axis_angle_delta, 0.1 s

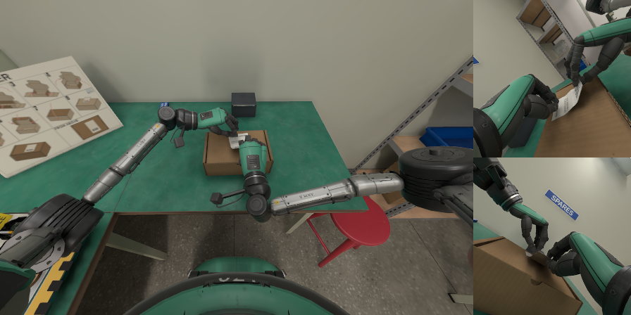R 476 -24 913, 81 6 -58, 58 4 82, 0, tips 16 43 124, 23 52 125, 4 53 125, -12 46 120, -28 51 110. L 546 12 909, 14 -59 -79, -18 77 -61, 0, tips 15 -42 124, 21 -52 126, 4 -52 124, -12 -51 122, -28 -53 109. Base. Head 0 46. Camera 126 -1 1307, 61 0 -79, 0 -100 0

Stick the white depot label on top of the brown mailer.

right position: 0.0 0.0 0.0; thumb: 0.1 2.0 -0.9; index: -0.3 -1.3 -0.6; middle: 0.0 -0.8 -0.3; ring: 0.0 0.0 0.0; little: 0.0 0.0 0.0
left position: 0.0 -2.0 -1.5; rotation: -0.17 -0.69 0.70 0.2; gripper: 0.0; thumb: 0.1 -0.3 -0.1; index: 0.0 0.4 -0.2; middle: 0.0 0.0 0.0; ring: 0.0 0.0 0.0; little: 0.0 0.0 0.0
base: 0.0 0.0 0.0
